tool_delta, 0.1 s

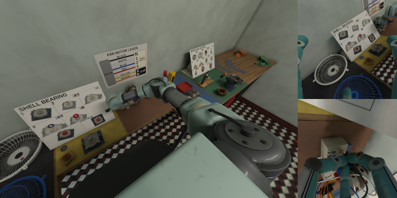R -232 615 522, -15 76 63, -18 -64 74, 2, tips 0 -8 142, 9 1 145, -10 -1 145. L -567 301 -137, 2 25 97, 98 -21 3, 142, tips 0 82 147, 71 -41 147, -71 -41 147. Base. Head -33 48. Camera 676, 0 74 67, 100 0 0

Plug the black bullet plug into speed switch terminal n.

R501498502500500500498t500505497i484496491m517497491 L500500500500500500500 B500500500 E501500
